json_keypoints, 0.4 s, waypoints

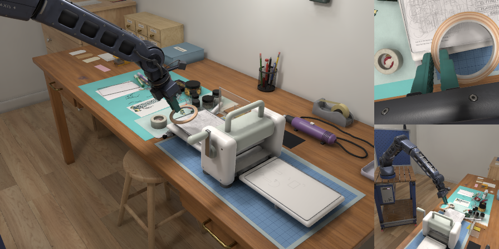R 956 463 137, 30 29 -91, 71 -71 0, 11. Camera 1144 -597 705, -12 85 -51, 99 13 -2
{"arm": {"points": [920.1, 428.0, 246.3, 945.0, 473.8, 137.1, 966.6, 452.0, 137.2]}}

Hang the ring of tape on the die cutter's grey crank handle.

{"arm": {"points": [860.9, 242.2, 254.2, 913.9, 308.3, 168.7, 927.9, 294.1, 168.7]}}
